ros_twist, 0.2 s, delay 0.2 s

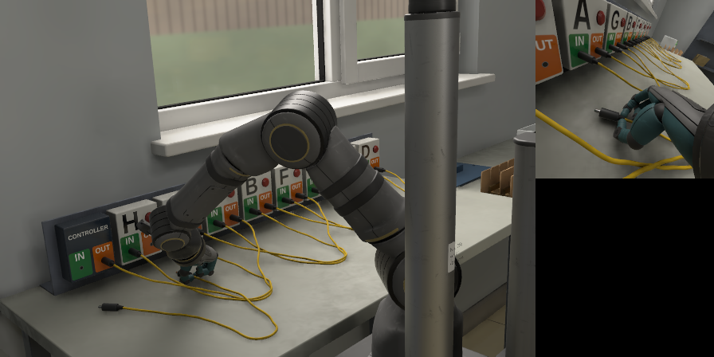R 523 68 2, 46 1 -89, 1 -100 0, 0, tips 14 30 90, 17 44 91, 5 37 59. Base. Camera -392 691 487, 71 -65 -25, -68 -73 -6

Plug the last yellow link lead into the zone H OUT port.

twist: {linear: {x: 0.130, y: 0.036, z: 0.058}, angular: {x: -0.03, y: 0.08, z: -0.20}}
gripper: {position: 0.000}
thumb: {thumb_x: 0.000, thumb_y: 0.000, thumb_z: 0.000}
index: {index_x: 0.000, index_y: 0.000, index_z: 0.000}
middle: {middle_x: 0.000, middle_y: 0.000, middle_z: 0.000}
cmd_vel: {linear: {x: 0.000, y: 0.000}, angular: {z: 0.00}}
